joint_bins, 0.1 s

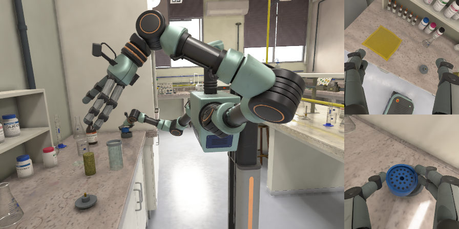R joints 24 44 87 -2 -75 132, 602 -655 85, 47 -70 -54, -78 -62 13, 54, tips 0 -37 145, 12 32 146, -12 37 147. L joints 36 113 108 -76 79 -46, 444 495 422, 67 12 -73, 39 -89 21, 126, tips 0 75 145, 12 -74 147, -12 -74 147. Torso joints 673. Base. Camera 267 990 493, -3 -98 -19, -100 4 -4

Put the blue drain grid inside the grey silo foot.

128 129 125 127 130 130 78 128 128 128 128 128 128 128 128 128 128 128 128 128 128 128 255 128 128 128 128 128 128 128 128 128 128 128 128 128
